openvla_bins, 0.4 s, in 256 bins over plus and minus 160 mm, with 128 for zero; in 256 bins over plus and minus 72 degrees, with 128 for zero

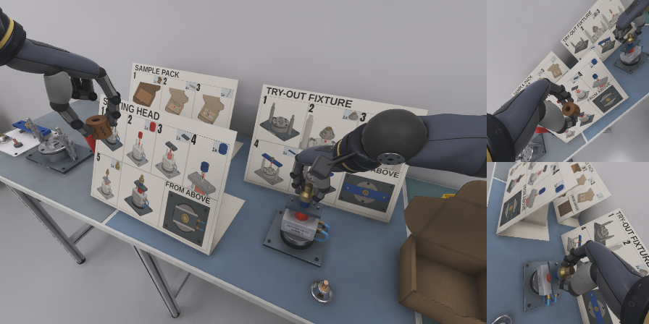R 134 63 503, 0 77 64, -48 -56 67, 23, tips 15 23 124, 24 61 126, 7 61 126, -10 43 56, -22 42 51. L -243 -66 395, 0 77 64, -56 53 -64, 25, tips 16 -25 124, 24 -65 125, 6 -65 125, -10 -43 56, -22 -42 51. Base. Camera 533, 0 -77 -64

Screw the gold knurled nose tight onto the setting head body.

130 128 128 128 189 178 21 128 128 128 128 128 128 128 128 128 128 128 128 128 128 128 128 128 128 128 128 128 27 128 128 128 128 128 128 128 128 128 128 128 128 128 128 128 128 128 128
